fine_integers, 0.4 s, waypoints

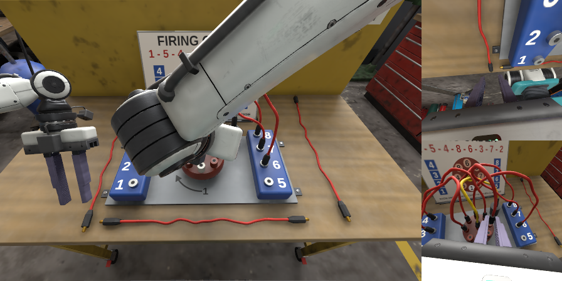R 419 -14 190, 65 -23 -72, -34 -94 0, 17. L 310 327 82, -63 -7 -77, 11 -99 0, 38. Base. Head 0 50. Camera 147 0 491, 64 0 -77, 0 -100 0
41931,-1419,19017,27602,-4875,11126,1653,30992,32686,8237,29185,1624,-10528,3820,0,0,0,-4,8737

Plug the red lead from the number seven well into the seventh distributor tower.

43714,-2025,14279,27654,-4755,11139,0,30990,32680,8244,29180,1624,-10539,3820,-2,-1,0,-8,8732
